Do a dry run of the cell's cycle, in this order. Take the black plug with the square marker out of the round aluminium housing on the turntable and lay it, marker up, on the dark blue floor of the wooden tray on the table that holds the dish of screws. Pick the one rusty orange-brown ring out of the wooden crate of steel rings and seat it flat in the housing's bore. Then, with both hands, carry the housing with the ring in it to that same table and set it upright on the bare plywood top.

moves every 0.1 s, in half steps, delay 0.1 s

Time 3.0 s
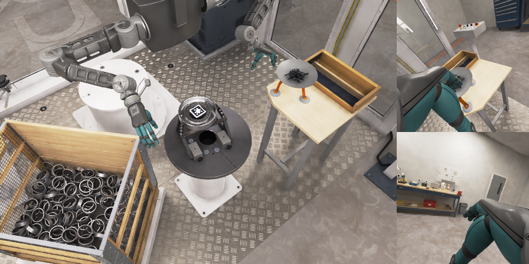C556 R454738410545584470511461409096t515488623i521606624m504606625r487607622e346712486 L578774540503599486403500477096t515512623i521394624m504394625r487393622e590686611

hold
hold
B500504499
B500515496
R501500502 B500529492
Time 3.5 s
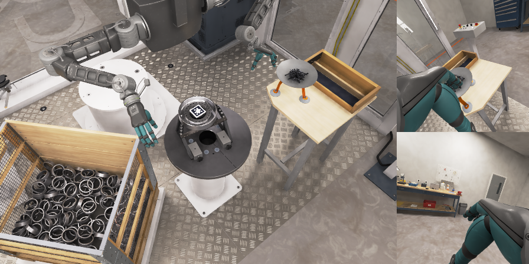C556 R453738410545584470511461409096t515488623i521606624m504606625r487607622e346712486 L578775540503599485403500478096t515512623i521394624m504394625r487393622e590686611

B499543488
B498553486
B498560484
B498563483
